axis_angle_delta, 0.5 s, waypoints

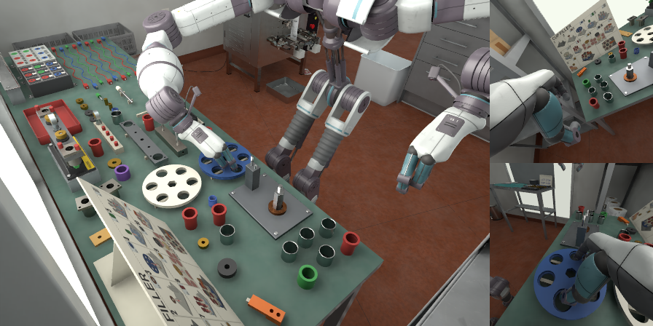R 568 115 24, -46 0 -89, -1 100 0, 51, tips 21 9 153, 22 106 155, 9 54 88. L 416 598 227, 0 1 -100, -100 -9 0, 38, tips 23 -18 143, 22 -99 145, 9 -54 93. Base. Camera 1019 753 710, -48 -57 -67, -78 62 3

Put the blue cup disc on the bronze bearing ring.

right position: 0.1 0.1 3.5; gripper: 3.5; thumb: 0.2 2.2 -0.1; index: 0.2 -2.3 -0.2; middle: 0.0 0.0 -0.7
left position: 0.0 0.0 0.0; gripper: 3.8; thumb: 0.0 0.0 0.0; index: 0.1 0.0 0.0; middle: 0.0 0.0 0.0
